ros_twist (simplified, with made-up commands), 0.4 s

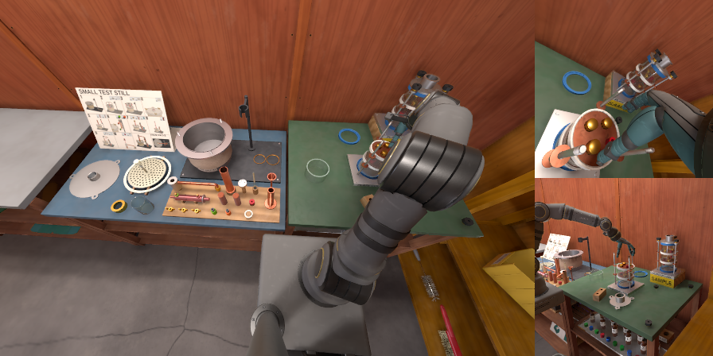R 505 -265 210, 1 -1 -100, 85 -52 1, 79, tips 13 -7 104, 17 83 106, 4 86 105. Base. Camera 9 162 667, 54 3 -84, 6 -100 0

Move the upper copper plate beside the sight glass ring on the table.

twist: {linear: {x: 0.000, y: -0.001, z: -0.044}, angular: {x: 0.02, y: -0.01, z: 0.05}}
gripper: {position: 0.080}
thumb: {thumb_x: 0.000, thumb_y: 0.000, thumb_z: 0.000}
index: {index_x: 0.000, index_y: 0.000, index_z: 0.000}
middle: {middle_x: 0.000, middle_y: 0.000, middle_z: 0.000}
cmd_vel: {linear: {x: 0.000, y: 0.000}, angular: {z: 0.000}}
